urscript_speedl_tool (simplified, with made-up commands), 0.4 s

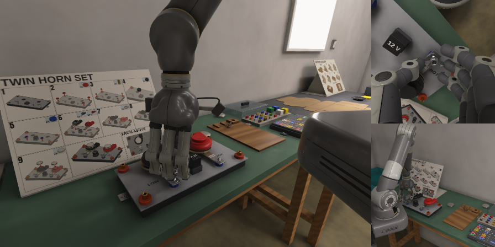R -25 245 377, -3 100 -7, -21 -7 -97, 34, tips 0 -27 176, 30 21 177, 0 30 179, -30 21 177. Camera 327, 0 36 93, 100 0 0

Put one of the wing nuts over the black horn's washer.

speedl(in_tool([-0.001, -0.003, 0.016, 0.00, 0.00, 0.00]), a=5)
rq_move(224)
set_thumb([0.000, 0.012, -0.002])
set_index([0.000, -0.003, 0.000])
set_middle([0.000, -0.006, -0.002])
set_ring([0.000, -0.003, 0.000])
